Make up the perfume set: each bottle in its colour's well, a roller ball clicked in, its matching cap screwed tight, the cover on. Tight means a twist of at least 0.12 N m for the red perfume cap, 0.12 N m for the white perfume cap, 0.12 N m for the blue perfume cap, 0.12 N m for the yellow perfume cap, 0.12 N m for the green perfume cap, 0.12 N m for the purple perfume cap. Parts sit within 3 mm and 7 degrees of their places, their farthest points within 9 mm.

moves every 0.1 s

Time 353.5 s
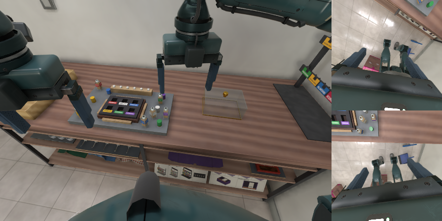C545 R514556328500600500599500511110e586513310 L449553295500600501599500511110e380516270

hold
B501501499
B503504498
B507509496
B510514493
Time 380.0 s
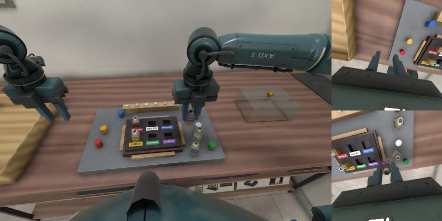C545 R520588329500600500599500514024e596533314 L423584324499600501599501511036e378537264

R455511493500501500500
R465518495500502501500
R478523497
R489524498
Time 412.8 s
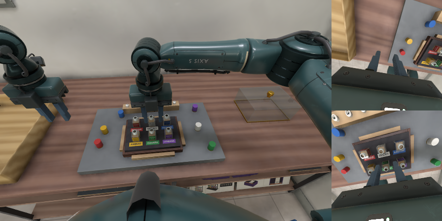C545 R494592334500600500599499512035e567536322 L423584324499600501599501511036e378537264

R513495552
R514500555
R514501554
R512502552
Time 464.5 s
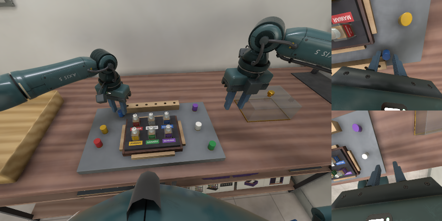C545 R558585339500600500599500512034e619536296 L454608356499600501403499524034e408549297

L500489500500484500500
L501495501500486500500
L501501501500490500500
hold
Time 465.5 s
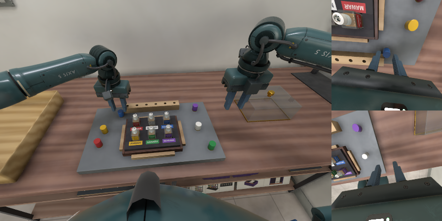C545 R558585339500600500599500512034e619536296 L455607356499600501400499503034e408549297

L500514500
L500511500
L500506500
L500502500
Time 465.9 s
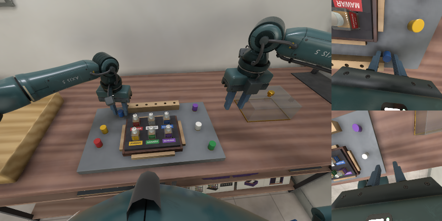C545 R558585339500600500599500512034e619536296 L455611356499600501400499503034e409551297

hold
hold
L500500500500500499466
hold
hold
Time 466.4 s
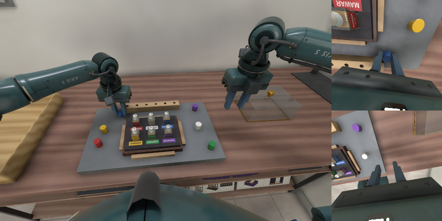C545 R558585339500600500599500512034e619536296 L455612356500600501400500503022e408551297

hold
hold
hold
L500494500500498500500
L500482500500494500500
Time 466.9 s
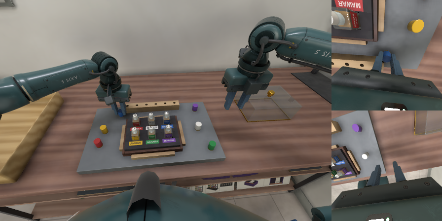C545 R558585339500600500599500512034e619536296 L455610356500600501400500501021e408551297

L501468500500485500500e499481502
L502458499499474501500e501478502
R500500500 L508453498499465501500e504478503
L516452495500460500500e508479505
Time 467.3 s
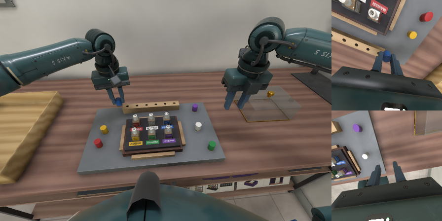C545 R558585339500600500599500512034e619536296 L457593355499600501407499462021e409543298

L528465491500459500500e514482507
L541481487500458500500e521488510
L550496484499458500500e527497512
L553499484500458500500e530498512
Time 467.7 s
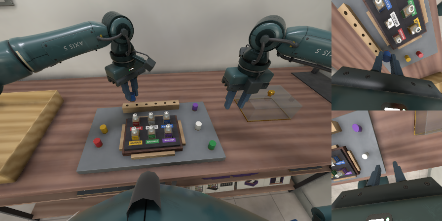C545 R555580337500600500599500510034e615531293 L471580349499600500443500418021e412533302

L551501484500459499500e532500512
L549500484500460499500
L545500486500463499500
L540502488500468500500
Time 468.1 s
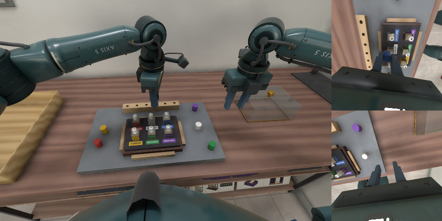C545 R558585339500600500599500512034e619536296 L495586345499600501496501400021e429537306

L530506491500475500500
L520511493500484500500
L511512496500491499500
hold
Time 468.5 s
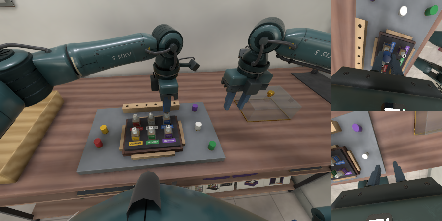C545 R558585339500600500599500512034e619536296 L502590342500600501517501401021e436539307

hold
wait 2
L500501501
L500503501
L500505500
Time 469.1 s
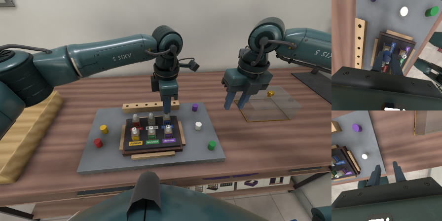C545 R558585339500600500599500512034e619536296 L502590343500600501517501401021e436540308

L500506500
L500506500
L500506500
L500506500
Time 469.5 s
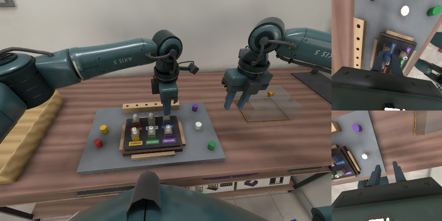C545 R558585339500600500599500512034e619536296 L502593343500600501517501401021e436541308

L499506500
L499506500
L500506500
hold
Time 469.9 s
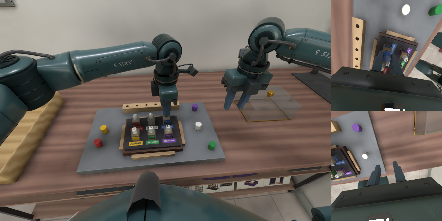C545 R558585339500600500599500512034e619536296 L502594343500600501517501401021e436542308

hold
L500505500500523501500
L500505500500546501500
L500505499500557501500
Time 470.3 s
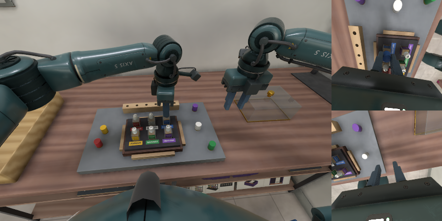C545 R558585339500600500599500512034e619536296 L502595343500600501486501401021e436542308

L499501500500553500500
L499501500500535500500
L499501500500514500500
hold
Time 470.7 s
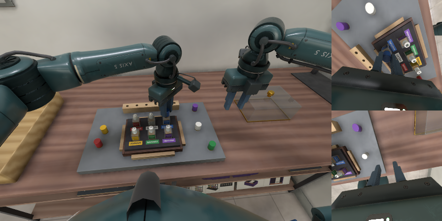C545 R558585339500600500599500512034e619536296 L502595342500600501439501421021e436542308

hold
L500501500500521501500
L500501500500543501500
L500501500500553501500
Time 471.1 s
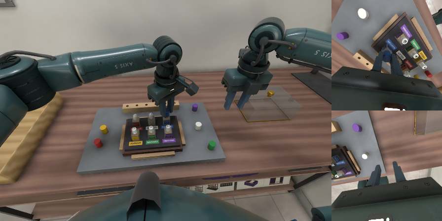C545 R558585339500600500599500512034e619536296 L502595342499600501419500442021e436542308

L499501500500554500500
L499501500500554500500
L499501500500554500500
L500501500500554501500
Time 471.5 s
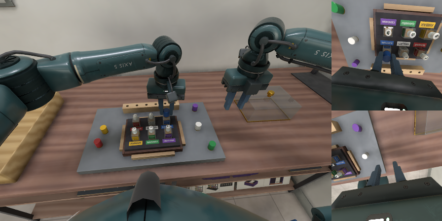C545 R558585339500600500599500512034e619536296 L502595342500600501401500514021e436542308

L500501500500555501500
L500501500500555500500
L500501500500554500500
L500501500500554500500
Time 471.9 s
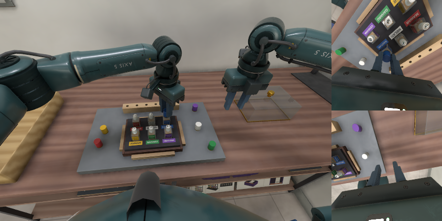C545 R558585339500600500599500512034e619536296 L502595342500600501432499573021e436542308

L500501500500554501500
L500501500500554501500
L500501500500554500500
L500501500500555500500
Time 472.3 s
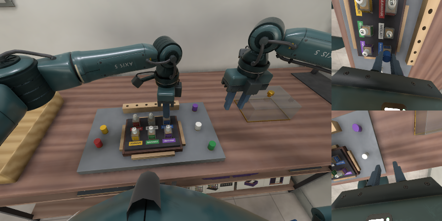C545 R558585339500600500599500512034e619536296 L502596342499600501512499599021e436542308

L500501500500555500500
L500501500500554501500
L500501500500554501500
L500501500500554500500
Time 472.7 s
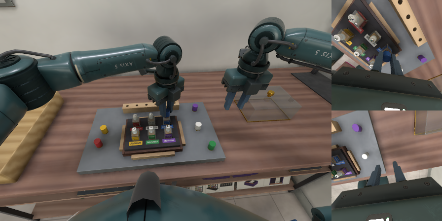C545 R558585339500600500599500512034e619536296 L502596343499600501578500563021e436541308

L500501500500555500500
L500501500500555500500
L500501500500555501500
L500501500500554501500
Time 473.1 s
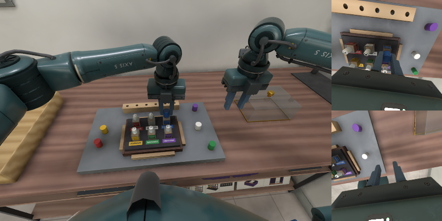C545 R558585339500600500599500512034e619536296 L502596343500600501599501490021e436541308

L500501500500554500500
L499501500500554500500
L499501500500551500500
L499501500500533501500
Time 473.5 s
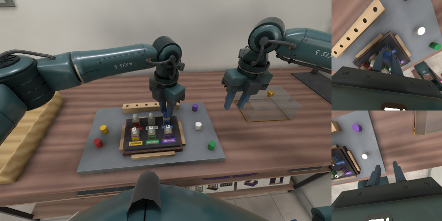C545 R558585339500600500599500512034e619536296 L502596343500600501565501424021e436541308

L499501500500513501500
hold
hold
L499501500500500500510
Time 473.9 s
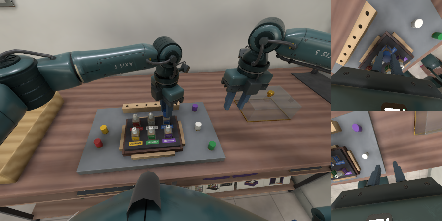C545 R558585339500600500599500512034e619536296 L502596343500600501556501417021e436541308

L499501500500500500508
hold
hold
L500499500500487500500
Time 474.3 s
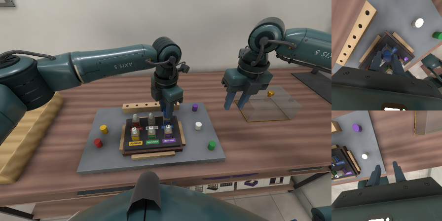C545 R558585339500600500599500512034e619536296 L502596343500600501556501417029e436542307

L500498500500465500500
L500498500500448500500
L500499500500442500500
L501500500500441500500
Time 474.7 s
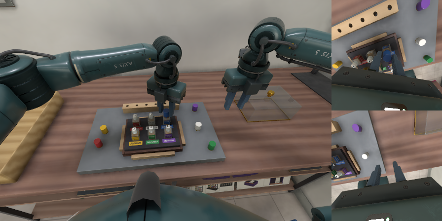C545 R558585339500600500599500512034e619536296 L502595343499600501594501466029e436541307

L500500500500441500500
L500500500500441500500
L500500500500441499500
L500500500500442499500
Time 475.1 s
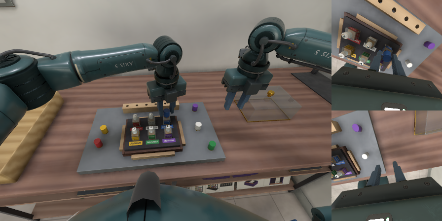C545 R558585339500600500599500512034e619536296 L502595342499600501588500547029e436541308

L500500500500442500500
L500500500500441500500
L500500500500441500500
L500500500500442499500
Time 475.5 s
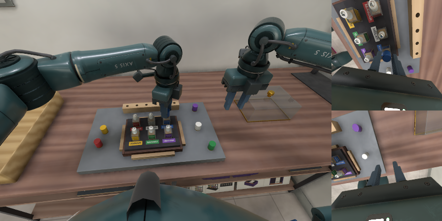C545 R558585339500600500599500512034e619536296 L502595342499600501524499597029e436541308

L500500500500442499500
L500500500500442500500
L500500500500441500500
L500500500500441500500
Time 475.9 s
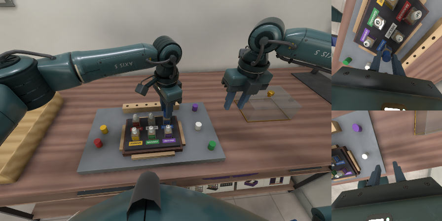C545 R558585339500600500599500512034e619536296 L502595342499600501445499583029e436542307

L500500500500441500500
L500500500500442500500
L500500500500442500500
L500500500500441500500
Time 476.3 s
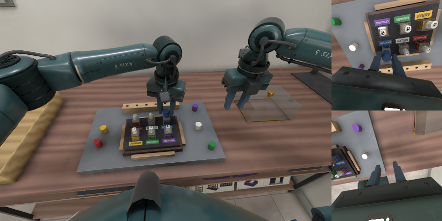C545 R558585339500600500599500512034e619536296 L502595342499600501401499515029e436542307

L500500500500441500500
L500500500500441500500
L500500500500441500500
L500500500500442500500
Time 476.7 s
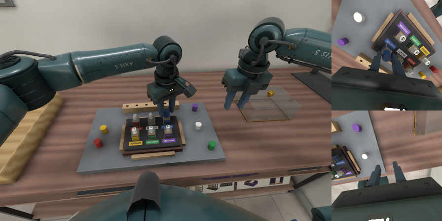C545 R558585339500600500599500512034e619536296 L502595342499600501423500436029e436542307

L500500500500442500500
L500500500500441500500
L500500500500441500500
L500500500500454500500
